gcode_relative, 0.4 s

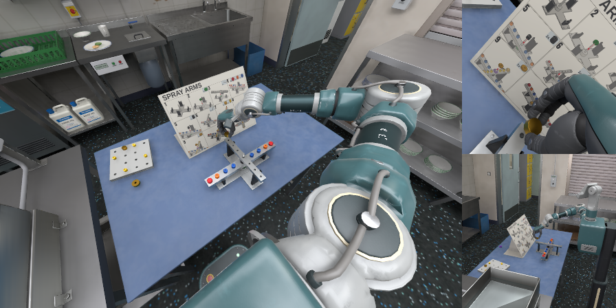R 508 -299 151, 0 0 -100, 97 26 0, 16, tips 14 30 125, 24 60 126, 6 61 125, -10 43 56, -22 42 51. Base. Head -35 54. Camera 112 -48 651, 48 -33 -81, -57 -82 0

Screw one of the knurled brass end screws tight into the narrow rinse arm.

G91 G1 X-1.6 Y-4.3 Z0.5 A0.2 B0.0 C0.2 S1.3
